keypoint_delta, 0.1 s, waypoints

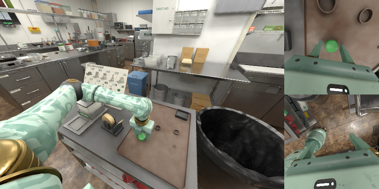R 522 200 -91, 0 100 0, 85 0 -52, 110. L -1 470 298, 1 100 0, 91 -1 -41, 57. Base. Head 31 34. Camera 497, 0 56 83, 100 0 0

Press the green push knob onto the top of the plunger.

R500500500 L500502500500499500501499500 B500500500 E499500
